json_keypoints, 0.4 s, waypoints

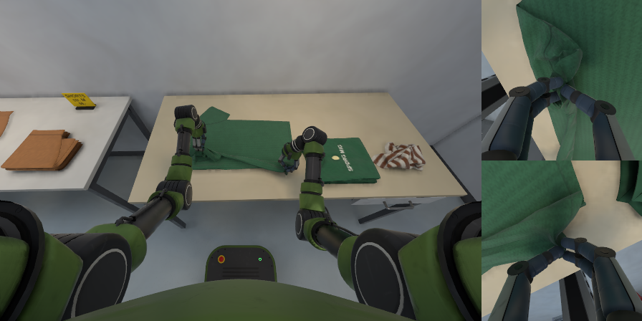R 537 -239 851, -22 -1 -97, -45 -89 11, 0, tips 0 -6 141, 12 7 143, -12 7 144. L 646 211 874, -32 -1 -95, 91 -27 -30, 0, tips 0 6 142, 12 -6 144, -12 -5 143. Base. Head 0 57. Camera 105 0 1606, 54 0 -84, 0 -100 0
{"right": {"points": [563.4, -238.0, 967.9, 541.1, -229.8, 849.8, 532.1, -247.5, 852.0], "thumb": [0.0, -5.5, 141.1], "index": [11.5, 7.3, 143.4], "middle": [-11.5, 7.2, 143.8]}, "left": {"points": [684.2, 212.1, 988.2, 655.3, 208.8, 871.4, 637.0, 214.1, 877.5], "thumb": [0.0, 6.0, 141.6], "index": [11.5, -6.3, 143.6], "middle": [-11.5, -4.6, 143.5]}, "base": [0.0, 0.0, 0.000], "head": [0.001, 1.002]}

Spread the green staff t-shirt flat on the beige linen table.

{"right": {"points": [509.3, -231.6, 962.4, 502.3, -222.4, 842.5, 494.1, -240.7, 843.2], "thumb": [0.0, 14.2, 129.0], "index": [11.5, -9.2, 135.3], "middle": [-11.5, -9.3, 135.6]}, "left": {"points": [658.2, 211.1, 1001.4, 634.5, 207.8, 883.4, 616.0, 213.2, 888.7], "thumb": [0.0, -14.3, 129.4], "index": [11.5, 10.1, 135.2], "middle": [-11.5, 10.7, 135.3]}, "base": [0.2, 0.5, 0.000], "head": [-0.001, 1.003]}
